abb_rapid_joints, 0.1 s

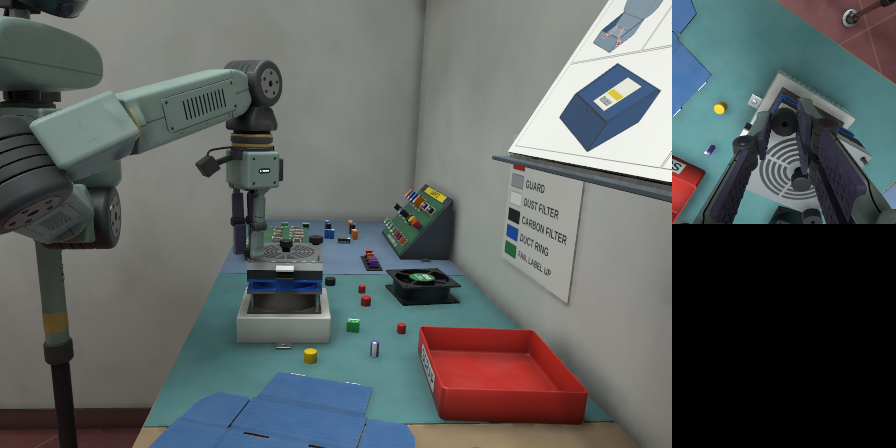R joints 83 105 -56 129 -56 105 -155, 516 -73 159, 0 0 -100, -51 86 0, 23. Torso joints 565. Base. Camera 592 -880 366, 7 98 -21, 100 -6 3
MoveAbsJ [83.1,104.6,-56.2,129.3,-56.3,104.9,-155.5], vmax, fine, tool0;
g_MoveTo 23.2;
Set_torso [565.4];
Set_base [0.0,0.0,0.0];

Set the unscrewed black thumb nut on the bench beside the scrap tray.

MoveAbsJ [81.5,102.7,-54.9,129.0,-56.7,107.3,-163.3], vmax, fine, tool0;
g_MoveTo 15.7;
